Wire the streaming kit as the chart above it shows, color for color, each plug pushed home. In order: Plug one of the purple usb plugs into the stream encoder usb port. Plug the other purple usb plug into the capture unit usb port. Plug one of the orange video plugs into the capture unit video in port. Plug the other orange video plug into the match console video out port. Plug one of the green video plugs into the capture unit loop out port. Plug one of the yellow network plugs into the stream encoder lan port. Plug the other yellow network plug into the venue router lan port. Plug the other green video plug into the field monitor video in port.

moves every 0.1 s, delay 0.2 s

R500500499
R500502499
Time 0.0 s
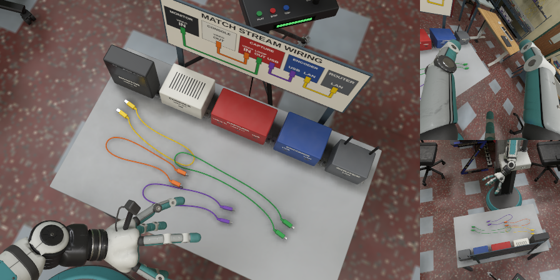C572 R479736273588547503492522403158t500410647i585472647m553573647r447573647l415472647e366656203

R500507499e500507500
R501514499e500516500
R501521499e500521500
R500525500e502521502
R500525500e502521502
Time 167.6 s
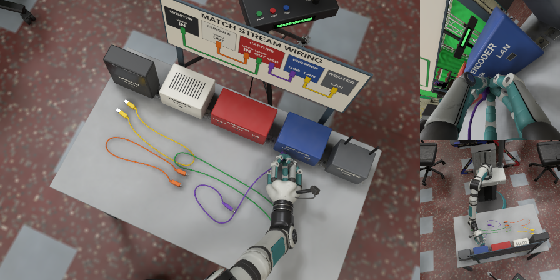C572 R556838345512522597460590484008t500488644i510497643m504508643r493514645l488492645e502742245

Rt500502498i497501498m497498498r502493496l505505496
Rt500508496i490504494m493492494r506487492l512507493
Rt500509495i488504492m492490492r508485490l514508491
Rt500507497i491503495m494493495r506487492l512508493
Rt500499501i501500501m499501500r500495498l502505498
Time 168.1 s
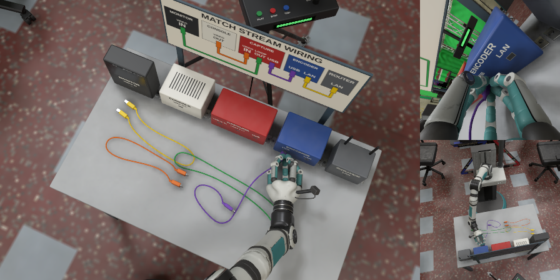C572 R556838345512522597460590484008t500488643i509497642m503508643r493514645l488492645e502742245

Rt500496502i504499502m501504502r498498500l499504500
Rt500497501
hold
Rt500503498i496502498m497497498r503491496l507505496
Rt500508495i489504493m493491493r508486491l513507491
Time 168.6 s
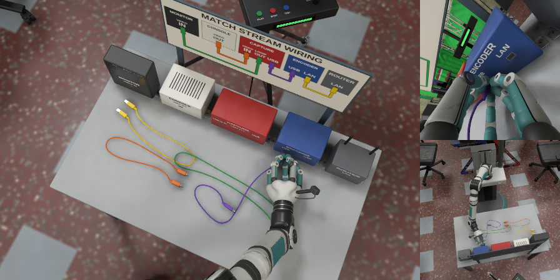C572 R556838345512522597460590484013t500485645i512496644m505510644r491515646l486493645e502742245

Rt500509495i487504492m492490492r509484490l514508490
Rt500504498i495502497m496496497r505490494l508506495
Rt500497502i504499502m501504502r499497499l499504500
hold
Rr499497499
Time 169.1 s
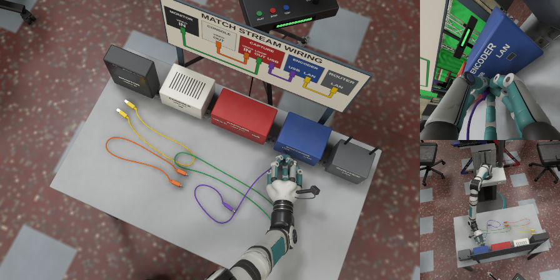C572 R556838345512522597460590484008t500488643i509497642m503508643r493514645l488493644e502742245

Rt500501499i499501499m498499499r501494497l504504497
Rt500506497i491503495m494494495r506488493l510506494
Rt500509495i487504492m491490492r509484490l514508491
Rt500505498i492502496m494494496r506488494l510506494
Rt500497501i502499502m500502501r500496499l500504500
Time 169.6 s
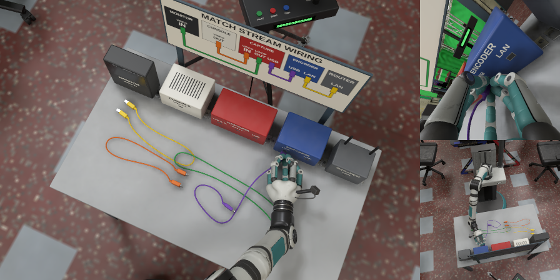C572 R556838345512522597460590484008t500488644i510497643m503508643r492514645l488493644e502742245

R499499499t500496502i504499502m501504502r499497499l499503500
Rr499497499
R499499498
Rt500511493i485505490m490488490r510482488l517509489
Rt500522485i472509477m482477477r519471474l530513475
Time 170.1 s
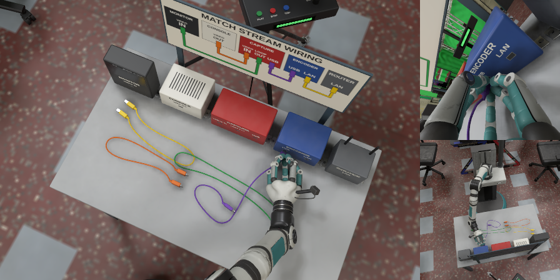C572 R556838345512522597460590484013t500485645i512496644m504510644r491515646l486493645e502742245

R499498499t500524482i469510472m480474472r521468468l533515469
Rt500516489i478507482m484481481r516475477l526514478
Rt500516488i478507481m485480480r517474476l527515476
Rt500512492i482505487m489484485r514479482l522513482
R500499499501497500500
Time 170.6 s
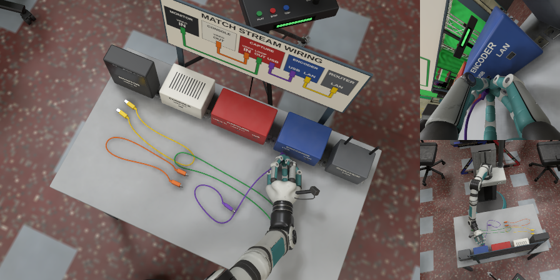C572 R555838345512522597460590484004t500491642i507498641m502507642r493512644l490492644e502742245

R502498499504489501500m490484485r514478481
R504498498505482503500t500513491i482506485
R504499498504487502500t500514490i480506484m489483483r515477480l524514480
hold
R498498500501499500500t500513491i481506486m490484485r514478481l522513482
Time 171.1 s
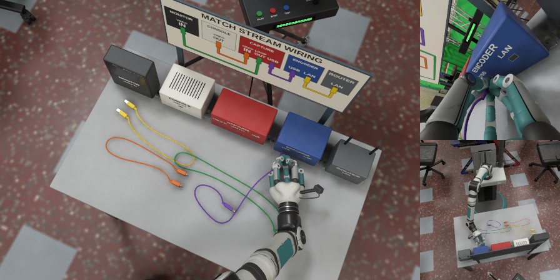C572 R556838344496518598461590482004t500491642i507498641m502507642r493512644l489492644e507749243

hold
Rm491484485
hold
R499499499500501498500
R499499499500503494500
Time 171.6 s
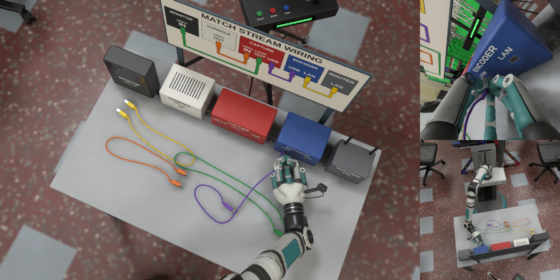C572 R556838344494516598461590483004t500491642i507498642m502507642r493512644l490492644e507750243

R498499499500505490500
R498499500500503488500
R499498501499500490500
R500499500499500494500
R500499499500500498500
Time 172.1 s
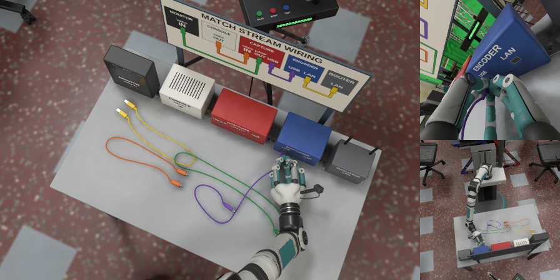C572 R556838345501517599474595484004t500491642i507498642m503507642r493512644l490492644e506747244

hold
hold
R500499501
R500499502501500500500
R500499503502500500500
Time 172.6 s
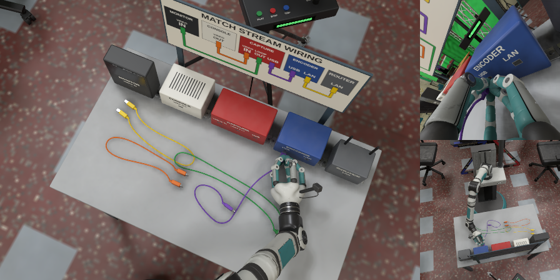C572 R556838345501517598477596483004t500491642i507498642m503507642r493512644l490492644e506747244

R500500503
R501500504501500500500t500514490i480506484m490483484r515477480l524514480
R501500504501500499500t500517488i476507480m488480481r517474476l527515476
R501500505501500498500t500519485i474508476m486478477r518472472l530516472
R501499506500500497500t500520484i472509474m485477475r519471470l531517470
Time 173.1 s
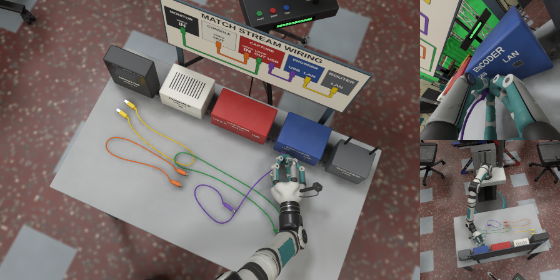C572 R557838346501515599477596485004t500491642i507498641m502507641r493512644l490492644e506749244

R500499506500500497500
R500499506
Ri473508475
R499499506500500499500m486477476r520472471
hold
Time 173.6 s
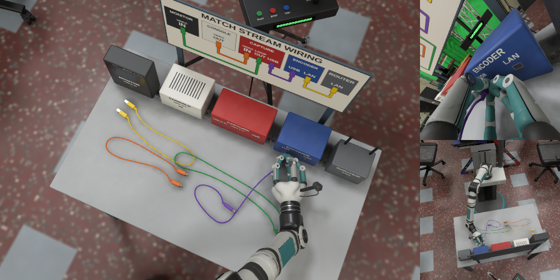C572 R557838346501515599480597486003t500492642i507498641m502506641r493511644l490491644e506750244

hold
hold
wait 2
Rt500490505i508496506m508507506r497504503l494504503
Ri505498506l497505503
R500499506i503498505l499505503
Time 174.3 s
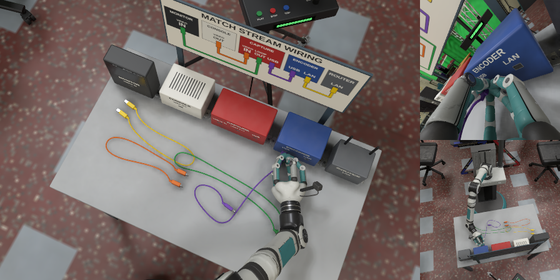C572 R557838346501515599480597486003t500492641i507499641m502506641r493511644l490491644e506750245

R500500503i499500502l498503501
R501499503499501501500i497501501
R502499504i497501501
R502499505i496501502
R502500506t500497502i494502502m499499499r500496499l503502499
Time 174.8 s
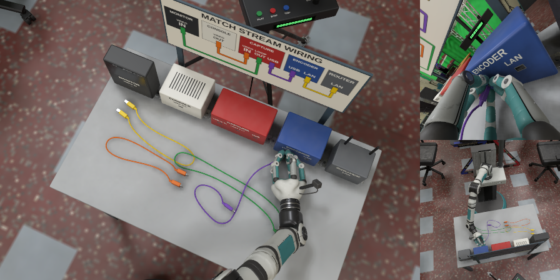C572 R557838348501515599480597485017t500485644i508497646m509513646r490517647l485493647e506750245

Rt500508496i484505488m489485489r510482489l519508488
Rt500518488i473508472m481474476r519471475l532512474
Rt500523483i468510460m478470468r522467466l537515465
Ri470510465m481472470r519469469l534515467
Rt500519486i473509470m481473471l533516468
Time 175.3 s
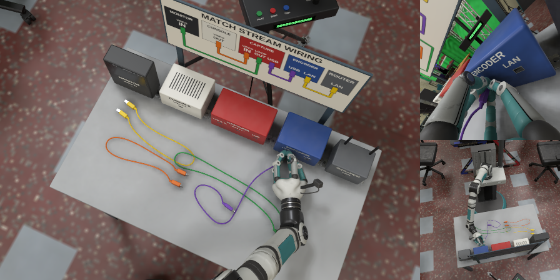C572 R558838349502515599480597485007t500490642i499500643m505509643r495513644l490493644e506751245

Ri474508471
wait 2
Ri474509471m482473471r517470470l532516469
Rt500513491i479508479m486477479r514474478l527514477
Rt500507495i486506487m490483486r509480485l520512484
Rt500501499i493504494m495489493r504486492l512509492
Rt500506496i488506489m491485488r508482487l518511487
Rt500517488i476509474m483475474r515472473l530516472
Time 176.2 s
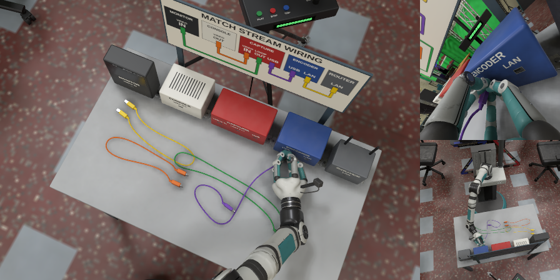C572 R558838349501515599479597485007t500490641i499501641m506509643r495513644l490493644e506751246

Rt500519486i473510470m481473470r517470469l533517468
R499499500t500516489i477509476m483476476r515473475l529515473
R498498497t500514491i480507480m485478480r514475479l527514477
R497497493t500513492i482507483m486480482r512477481l525513479
R496496491t500512493i483506485m487481484r512478483l524512481
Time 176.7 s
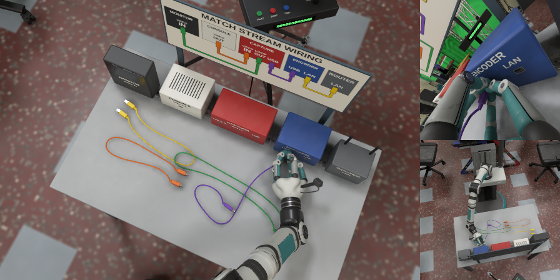C572 R558838349501515599480597485006t500490641i498501640m506508642r495512643l490493644e506750245

Rt500512494i484505486m487482485r511479484l523512482
Rt500511494l522512483
Ri485505487r511479485
Rt500506497i491504492m492488491r506485490l516510489
Rt500499500i499502499m497494497r501491496l507507495
